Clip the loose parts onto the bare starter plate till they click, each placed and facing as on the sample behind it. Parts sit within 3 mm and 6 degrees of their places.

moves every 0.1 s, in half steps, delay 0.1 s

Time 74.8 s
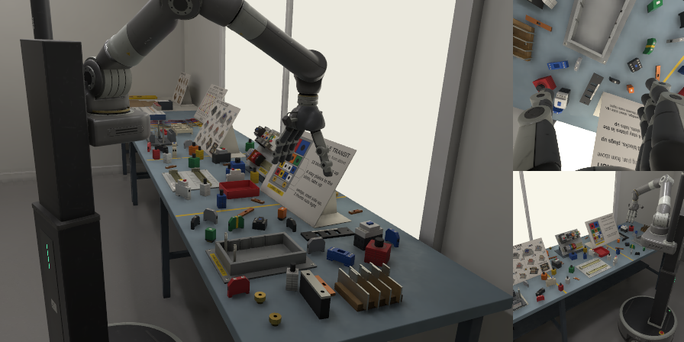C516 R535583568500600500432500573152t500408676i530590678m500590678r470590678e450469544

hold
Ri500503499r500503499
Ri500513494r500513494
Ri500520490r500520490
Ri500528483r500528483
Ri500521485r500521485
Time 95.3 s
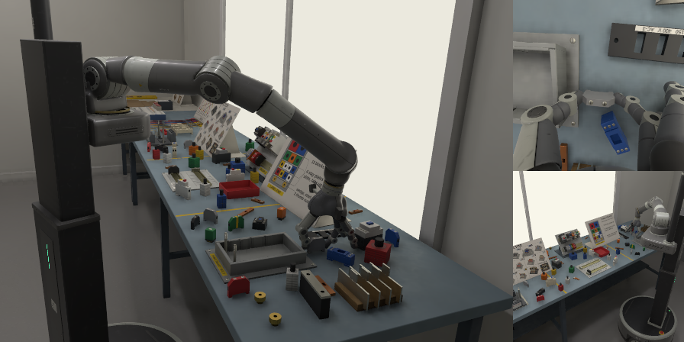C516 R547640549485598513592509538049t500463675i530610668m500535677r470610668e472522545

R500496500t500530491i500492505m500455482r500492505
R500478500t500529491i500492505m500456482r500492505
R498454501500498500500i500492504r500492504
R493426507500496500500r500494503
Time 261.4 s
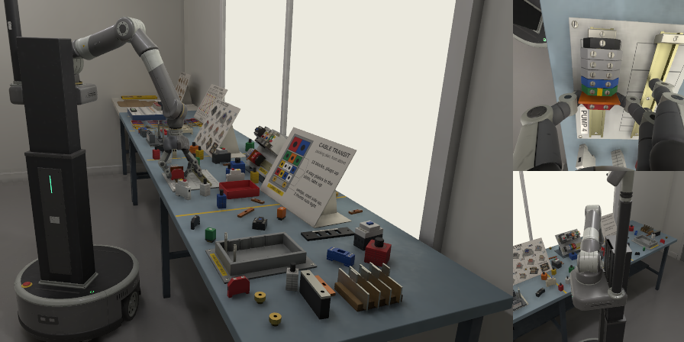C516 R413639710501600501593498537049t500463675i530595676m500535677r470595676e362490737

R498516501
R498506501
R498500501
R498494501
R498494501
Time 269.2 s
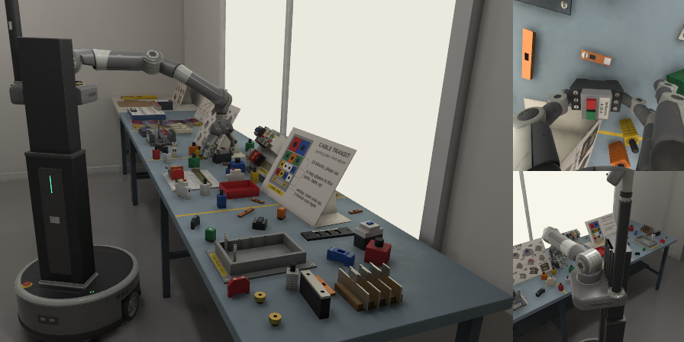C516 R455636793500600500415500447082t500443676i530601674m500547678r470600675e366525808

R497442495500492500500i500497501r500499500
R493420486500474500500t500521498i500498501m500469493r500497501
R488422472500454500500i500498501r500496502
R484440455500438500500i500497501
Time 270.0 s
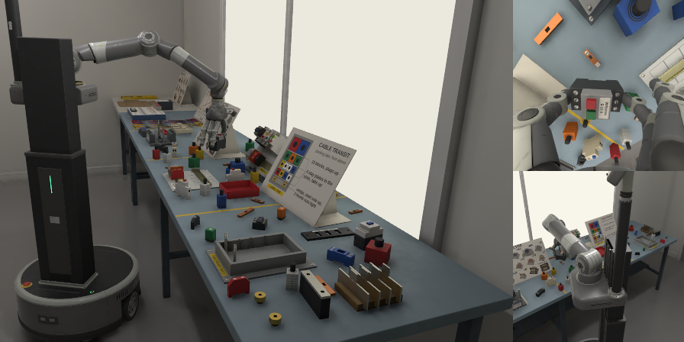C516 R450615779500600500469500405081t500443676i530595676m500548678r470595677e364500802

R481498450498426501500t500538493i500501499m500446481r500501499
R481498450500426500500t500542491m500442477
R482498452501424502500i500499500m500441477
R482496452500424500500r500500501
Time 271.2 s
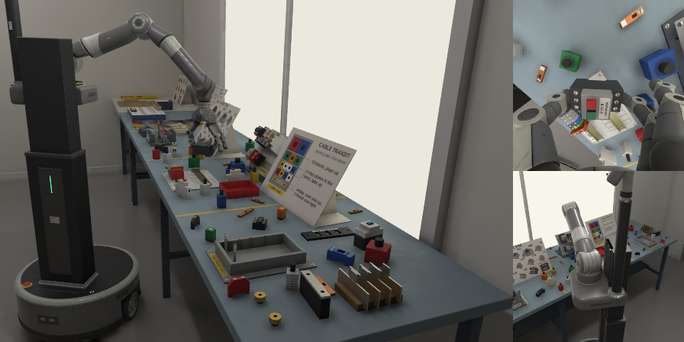C516 R437615745500600500599500487080t500443676i530595676m500547678r470595676e364483768

R474528448501432502500
R478552464501444502500
R484562484500464500500
R493552500500486500500
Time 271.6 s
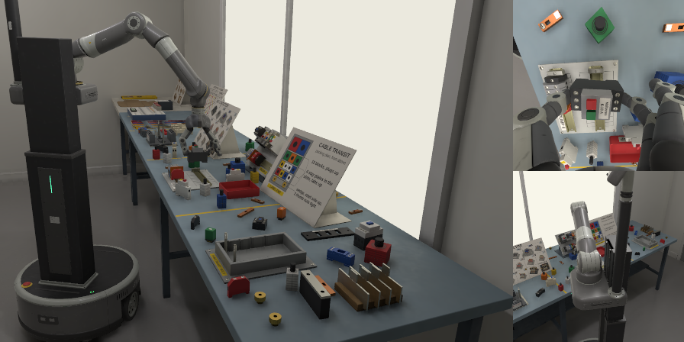C516 R431624735499600500594501534080t500443676i530595676m500547678r470594676e365487758

R496530505
R498510504499500498500
R500500500
hold
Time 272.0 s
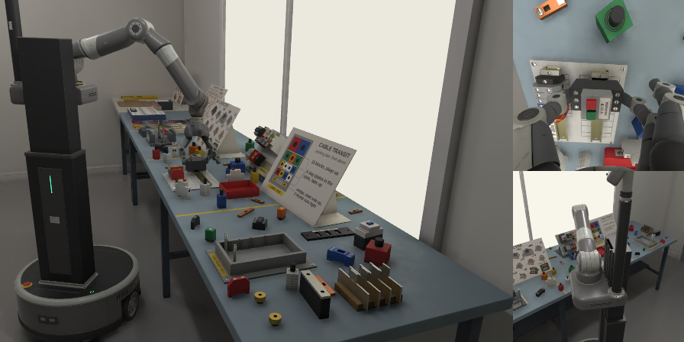C516 R431630736500600500593500538080t500443676i530595676m500547678r470594676e366490758

hold
hold
R498506501
R498514501500498500500
R498514501
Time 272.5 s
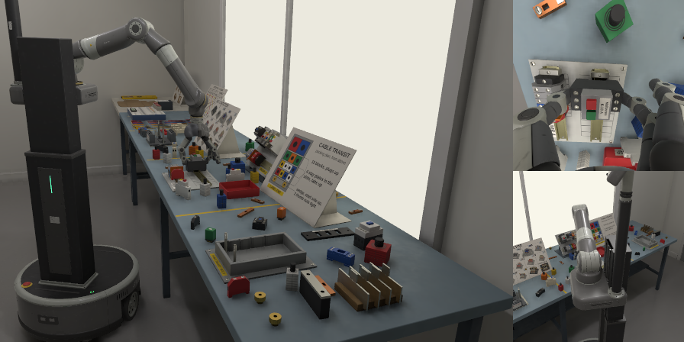C516 R431632736499600500593500538080t500443676i530595676m500547678r470594676e367491758

R500510500
R501510502
R501516502
R501524502
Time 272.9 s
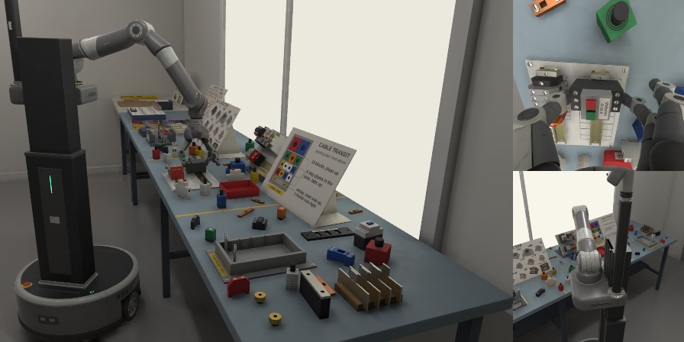C516 R431633736500600500592500538080t500443676i530595676m500547677r470594676e367492758

R499530503
R498536501
R498538501
R498538501m500446481
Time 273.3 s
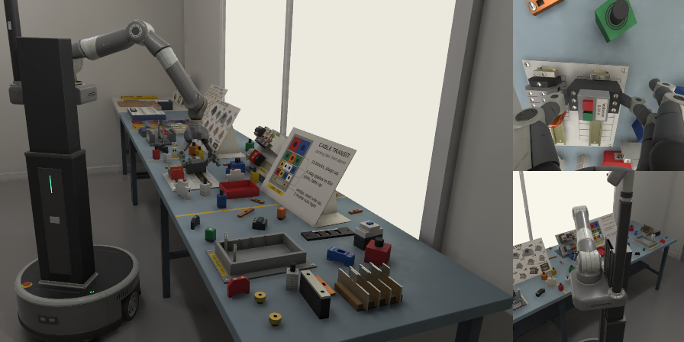C516 R431634736501600500592499538080t500439675i530595676m500543675r470594676e368493757

hold
hold
R496520501
R497506502
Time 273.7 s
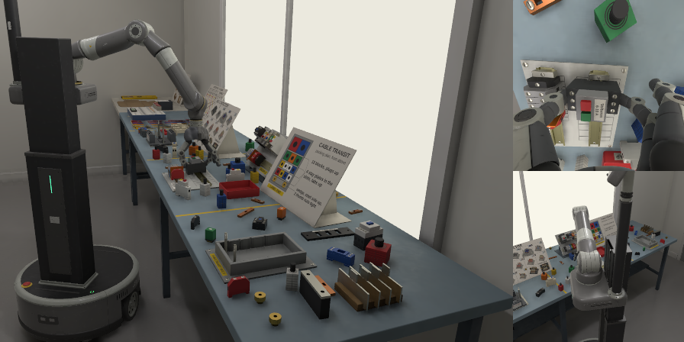C516 R431634736501600500592498538080t500439675i530595676m500542675r470594676e367492757

R496498501
R496494501
Rt500544492m500444479
R500496500
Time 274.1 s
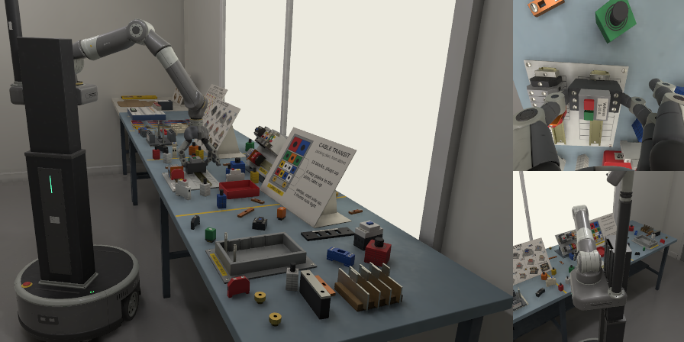C516 R431633736500600500592500538080t500441676i530595676m500545677r470594676e367492758

Rm500442477
hold
hold
R500496500
R500494500
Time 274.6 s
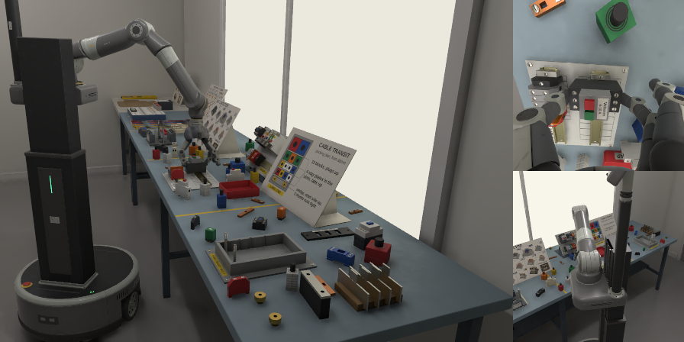C516 R431633736500600500592500538080t500441676i530595676m500545677r470594676e367491758

hold
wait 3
R501496502
R502488499
R502480496
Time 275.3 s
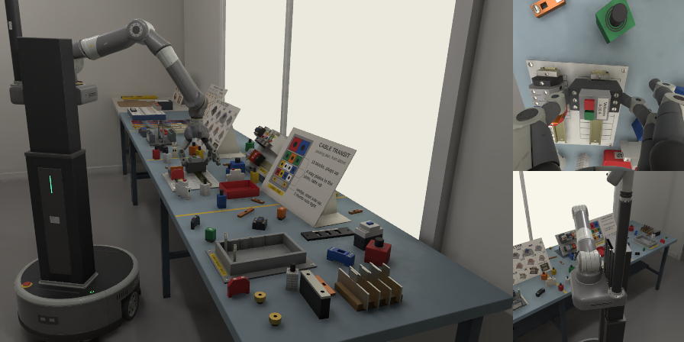C516 R431632736500600500592500538080t500441676i530595676m500545677r470594676e367491758

R501486494
hold
R500500500
hold
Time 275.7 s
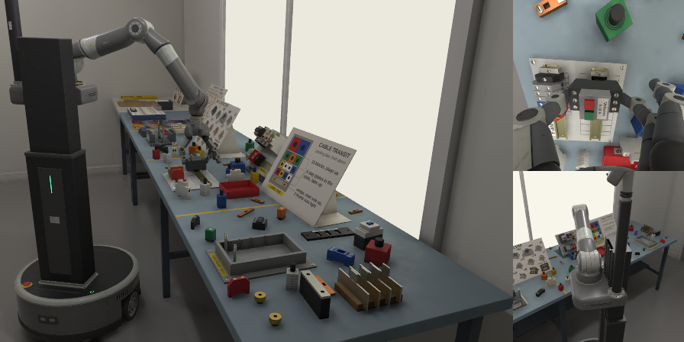C516 R431630735500600500592500538080t500441676i530595676m500545677r470594676e366490758

hold
hold
R498508504
R498516508
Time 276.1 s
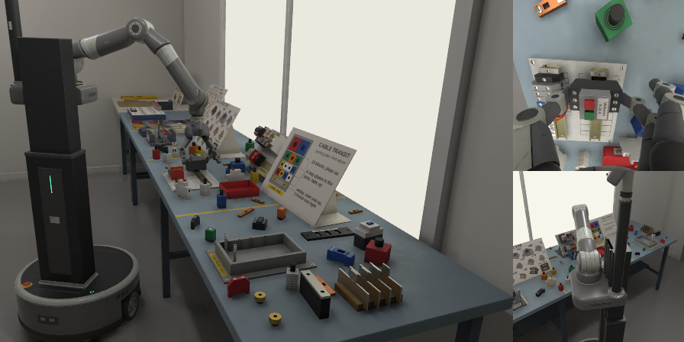C516 R431630735500600500592500538080t500441676i530595676m500545677r470594676e367490758

R499516506501500497500
R501512502
R500510500500500500500
R498514501
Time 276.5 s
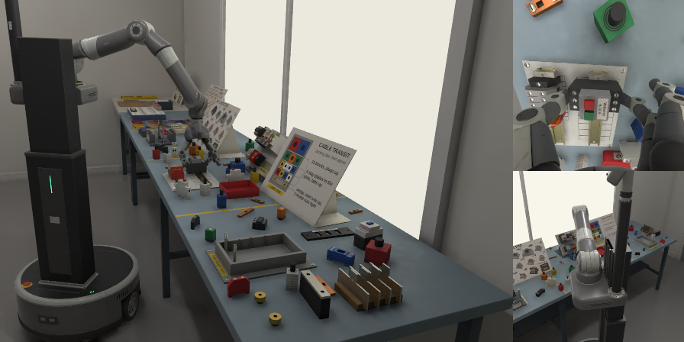C516 R431633736501600500592499538080t500441676i530595676m500545677r470594676e367492758

R498524501
R498532501
R498538501t500544491m500445479
R498544501
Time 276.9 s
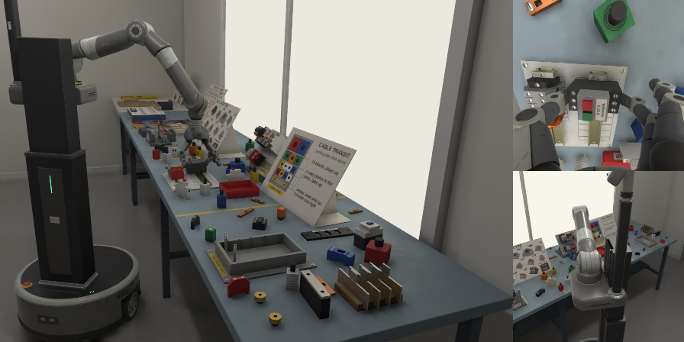C516 R432634736502600500592498538080t500438675i530595676m500542674r470594676e368493757

Rm500447482
R497540502
hold
hold
R497522502
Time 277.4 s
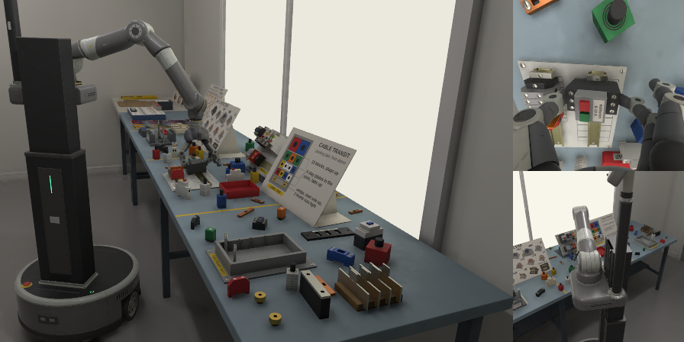C516 R432634736503600500592497538080t500437675i530595676m500541673r470594676e368493757

R497506502
R496498501
R496494501
Rt500544492m500444479
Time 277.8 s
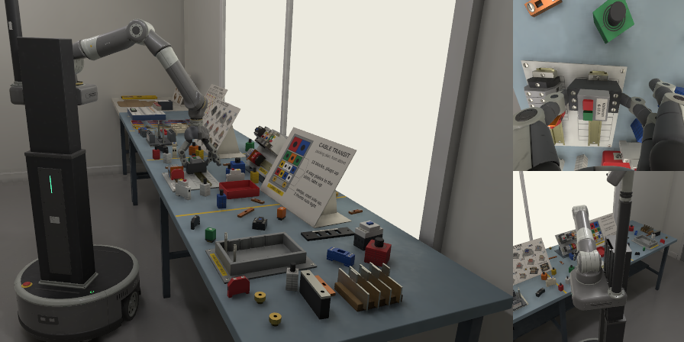C516 R431633736501600500592499538081t500441676i530595676m500545677r470594676e367491758

Rm500442477
hold
hold
R498496501
R498494501
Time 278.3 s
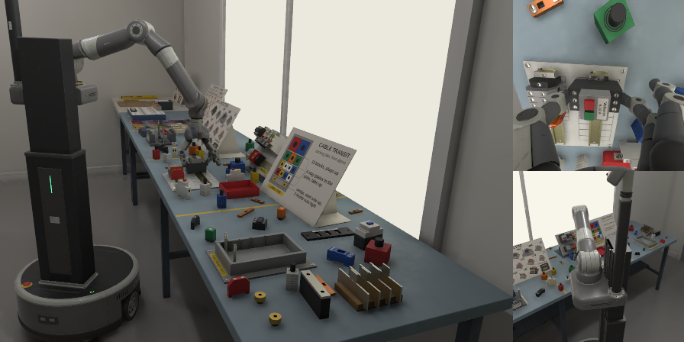C516 R431633736500600500592500538080t500441676i530595676m500545677r470594676e367491758

R500494500
hold
hold
hold
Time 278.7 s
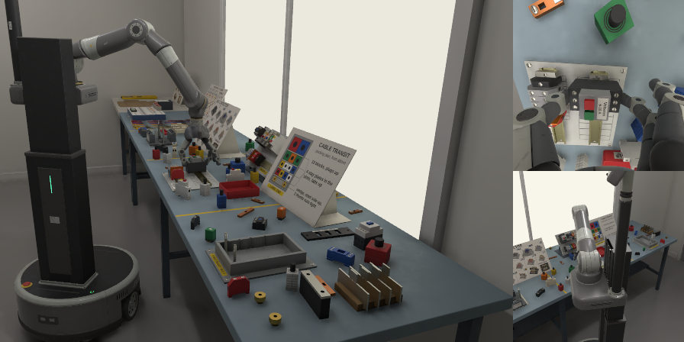C516 R431632736500600500592500538080t500441676i530595676m500545677r470594676e367491758

R501498502
R501496502
R502478499
R502460496
R502468496
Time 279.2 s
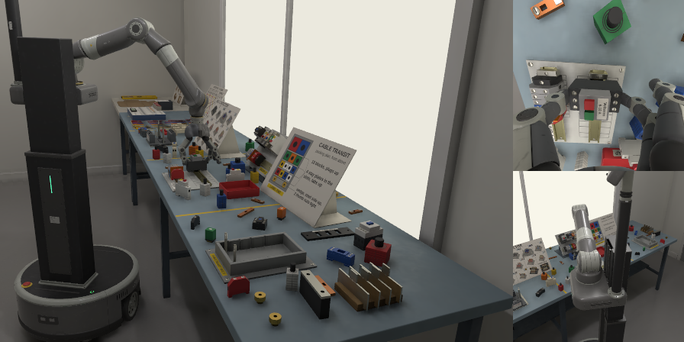C516 R432628736501600500592499538080t500441676i530595676m500545677r470594676e366488758

R499490498
hold
hold
hold
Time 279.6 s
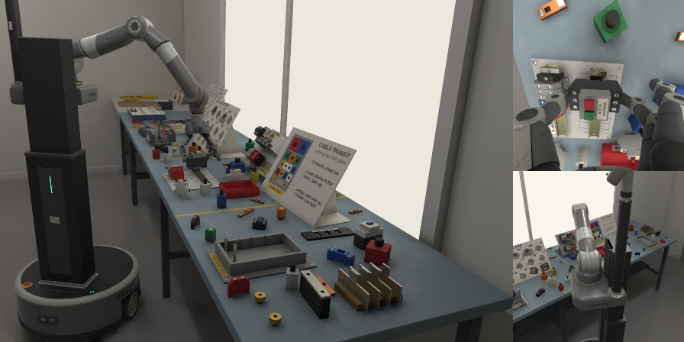C516 R432627736500600500592500538080t500441676i530595676m500545677r470594676e366488758

R498520501
R498540501
R498534501
R500516500
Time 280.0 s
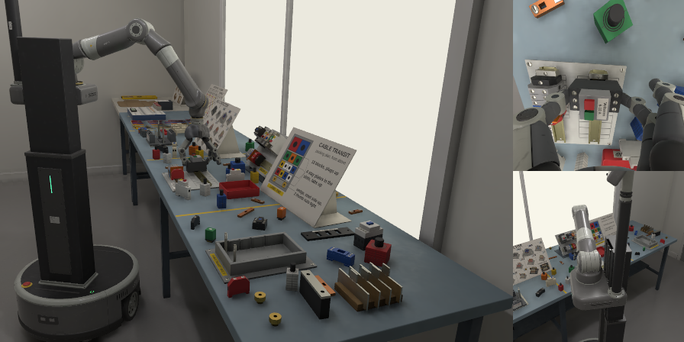C516 R432633736500600500592500538080t500441676i530595676m500545677r470594676e367492758

R498510501
R498516501
R498526501
R498536501t500544491m500444479
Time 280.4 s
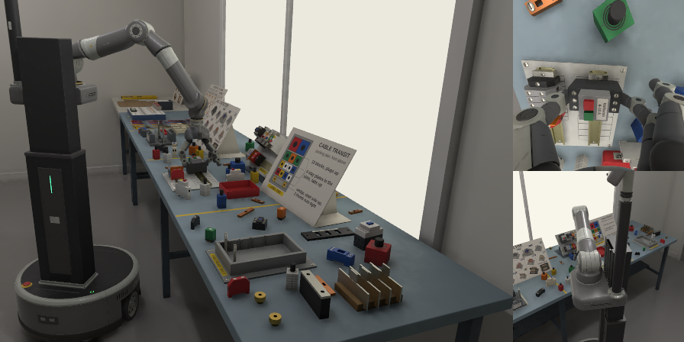C516 R432634736501600500592499538080t500440676i530595676m500544676r470594676e367492757

R498544501
R498548501
R497546502m500448483
hold
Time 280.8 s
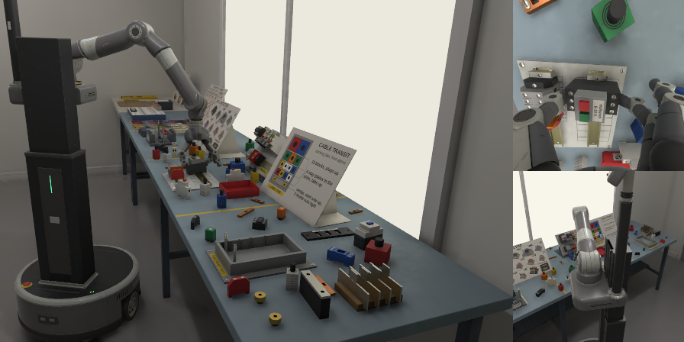C516 R432635736503600500592497538080t500437675i530595676m500540673r470594676e368493757

R496544501
hold
R496540501
R497524502
R497506502
R496498501
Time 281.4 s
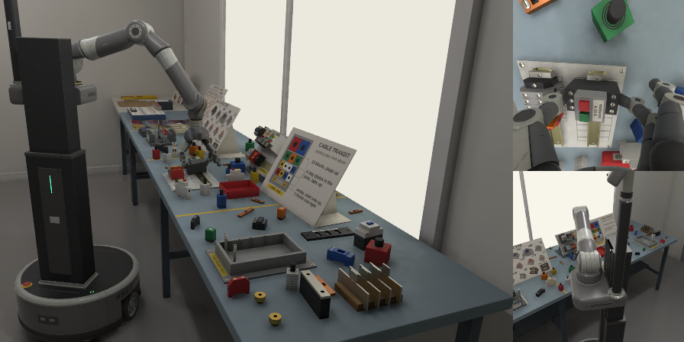C516 R432634736502600501592498538081t500438675i530595676m500542675r470594676e367492757

R496496501m500447481
R497496502t500544492m500444479
Rm500442477
hold
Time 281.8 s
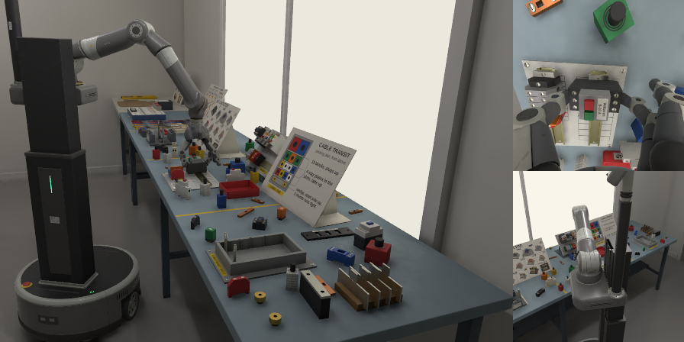C516 R431633736501600500592499538081t500441676i530595676m500545677r470594676e367492758

hold
R500496500
R500494500
hold
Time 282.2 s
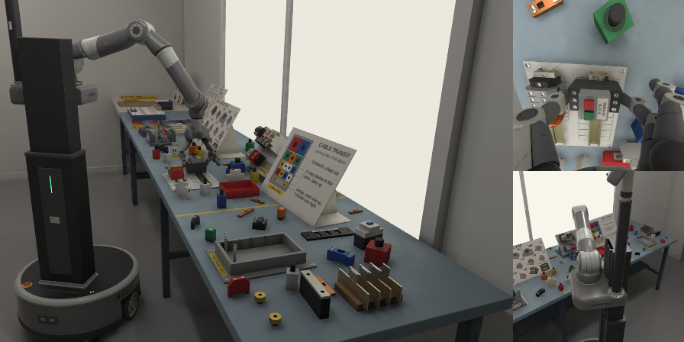C516 R432633736500600500592500538080t500441676i530595676m500545677r470594676e367491758

hold
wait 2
R500494500
R501478497
R501462494
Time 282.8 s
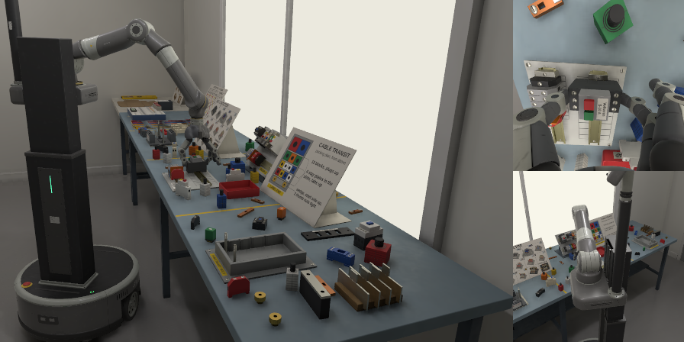C516 R432631736500600500592500538080t500441676i530595676m500545677r470594676e367490758

R499470496
hold
R500500500
hold
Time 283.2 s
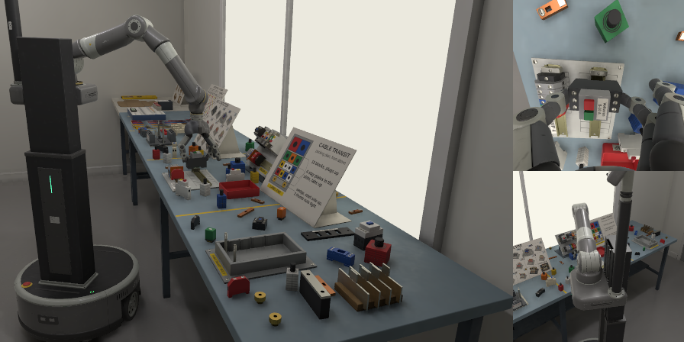C516 R432627736500600500592500538080t500441676i530595676m500545677r470594676e366488758

hold
hold
R500480500
R501458504
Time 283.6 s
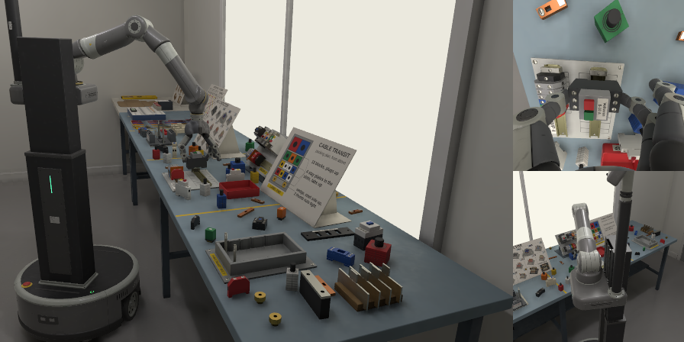C516 R432626736500600500592500538080t500441676i530595676m500545677r470594676e365487758

R505436521500506500500
R510430544500514500500
R520448576498526501500
R527476603499534503500
